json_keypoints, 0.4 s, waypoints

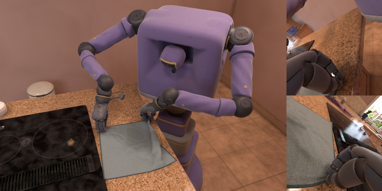R 518 -195 17, 1 0 -100, 98 17 1, 0, tips 18 33 107, 26 44 107, 7 44 107. L 366 -39 16, 0 0 -100, 0 100 0, 0, tips 17 -32 107, 26 -44 107, 7 -44 107. Camera 1125 265 732, -74 -33 -58, -43 90 3
{"right": {"points": [517.2, -195.4, 136.8, 508.1, -196.8, 16.7, 527.8, -193.4, 16.9], "thumb": [17.6, 33.0, 106.6], "index": [26.3, 44.3, 107.0], "middle": [7.2, 44.3, 107.0]}, "left": {"points": [365.9, -39.2, 136.4, 365.9, -29.5, 16.4, 365.8, -49.5, 16.4], "thumb": [16.8, -31.9, 106.6], "index": [26.3, -43.7, 107.2], "middle": [7.2, -43.7, 107.2]}}

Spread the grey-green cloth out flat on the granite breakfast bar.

{"right": {"points": [517.3, -195.5, 140.3, 508.0, -197.0, 20.2, 527.7, -193.5, 20.3], "thumb": [18.1, 41.5, 101.6], "index": [26.3, 42.8, 103.0], "middle": [7.2, 46.8, 105.0]}, "left": {"points": [366.5, -39.4, 139.3, 366.4, -29.3, 19.3, 366.4, -49.3, 19.3], "thumb": [17.8, -40.9, 101.6], "index": [26.3, -41.7, 103.3], "middle": [7.2, -45.7, 105.3]}}
